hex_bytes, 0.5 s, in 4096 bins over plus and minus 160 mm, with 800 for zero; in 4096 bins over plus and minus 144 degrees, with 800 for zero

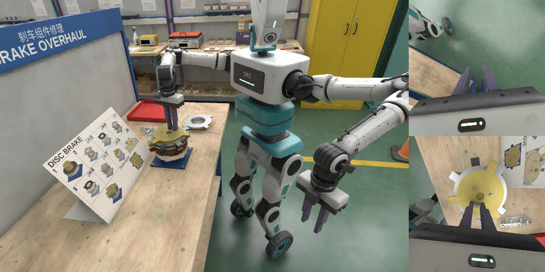R -178 547 944, 0 100 0, -88 0 47, 20. L 299 639 466, 1 100 0, 50 -1 -86, 36. Base. Camera 707, -3 54 84, 100 6 0

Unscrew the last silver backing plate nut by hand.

7FB7FE8018027FEB78D76800800800800800800B81800800800
